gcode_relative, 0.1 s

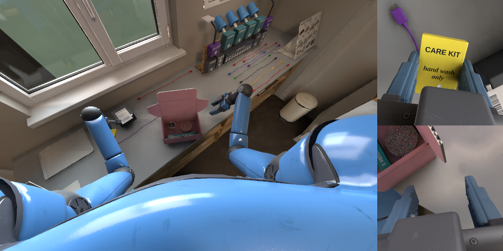R 545 -242 146, 21 54 -81, 92 -39 -2, 65. L 497 419 105, 8 21 -97, 99 -12 5, 54. Base. Camera 95 -10 800, 47 -8 -88, -16 -99 0

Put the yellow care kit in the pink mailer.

T2 G91 G1 X0.4 Y-23.4 Z2.9 A0.1 B-0.2 C-3.9 S44.4
